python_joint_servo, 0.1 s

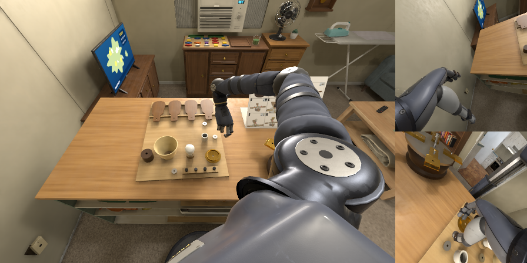R joints 75 62 -105 67 -69 95 24, 404 -477 118, 0 0 -100, -92 39 0, 38, tips 15 20 124, 23 73 125, 6 74 125, -10 40 66, -21 39 59. L joints 67 94 -38 138 86 -82 46, 380 332 432, 0 0 -100, -100 0 0, 96, tips 15 12 123, 21 -106 124, 4 -106 125, -13 -107 122, -28 -104 102. Torso joints 867. Base. Head -40 50. Camera 109 -49 715, 49 -41 -77, -64 -77 0
right.servo_j([1.308, 1.088, -1.829, 1.176, -1.203, 1.658, 0.423])
right.gripper.move(0.038)
right.move_thumb(0.015, 0.020, 0.124)
right.move_index(0.023, 0.073, 0.125)
right.move_middle(0.006, 0.074, 0.125)
right.move_ring(-0.010, 0.040, 0.066)
right.move_little(-0.021, 0.039, 0.059)
left.servo_j([1.166, 1.636, -0.667, 2.413, 1.498, -1.432, 0.810])
left.gripper.move(0.096)
left.move_thumb(0.015, 0.012, 0.123)
left.move_index(0.021, -0.106, 0.124)
left.move_middle(0.004, -0.106, 0.125)
left.move_ring(-0.013, -0.107, 0.122)
left.move_little(-0.028, -0.104, 0.102)
torso.move(0.867)
base.move(0.000, 0.000, 0.000)
head.move(-0.695, 0.880)

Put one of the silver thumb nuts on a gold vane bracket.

right.servo_j([1.270, 0.915, -1.856, 1.033, -1.329, 1.658, 0.184])
right.move_index(0.023, 0.074, 0.125)
head.move(-0.694, 0.880)
